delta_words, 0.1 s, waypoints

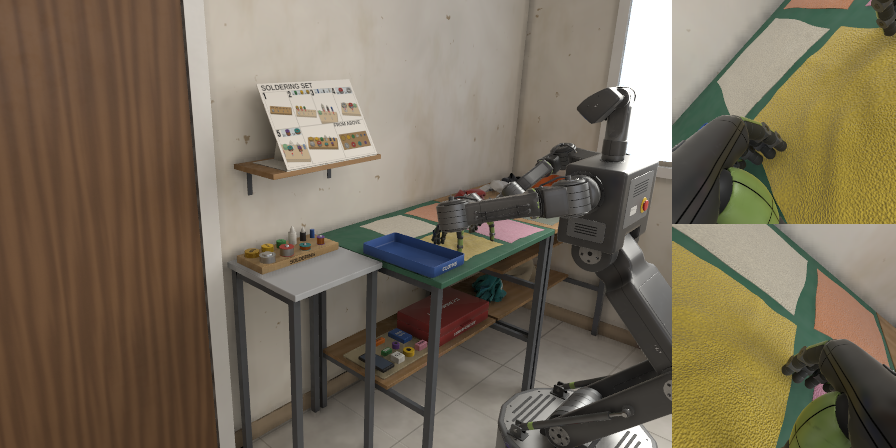R 569 686 1981, -3 100 5, -57 -6 82, 86, tips 15 -4 124, 21 97 126, 4 96 125, -12 97 122, -28 96 107. L 418 687 1847, -4 100 5, 48 7 -88, 86, tips 16 5 124, 21 -96 126, 4 -96 125, -13 -97 121, -27 -94 107. Base. Camera 711, 0 31 95, 100 0 0

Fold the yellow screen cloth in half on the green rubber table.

R left 19 down 4 away 13 tipnear 2 cw 1 tipright 1 close 1t500501500i500500500m500499500r500500500l500502499 L left 16 down 3 away 17 tipnear 2 tipright 1 close 2t500498500i500500500m500500500r500500500l499497498 B500500500
